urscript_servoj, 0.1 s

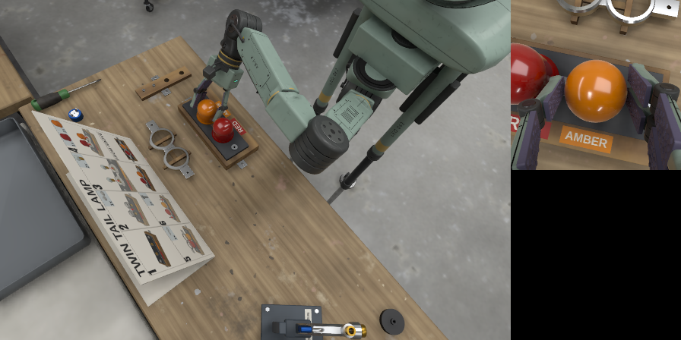R joints -15 114 76 127 92 102 -117, 571 -276 934, 55 6 -84, 11 -99 0, 63. Torso joints 576. Camera 917 151 1714, -37 -23 -90, -71 69 11
servoj([-0.2678, 1.9860, 1.3325, 2.2085, 1.6125, 1.7864, -2.0444])
rq_move(120)
set_torso([0.576])

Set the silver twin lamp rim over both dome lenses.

servoj([-0.2675, 2.0002, 1.3062, 2.2012, 1.5872, 1.7999, -2.0403])
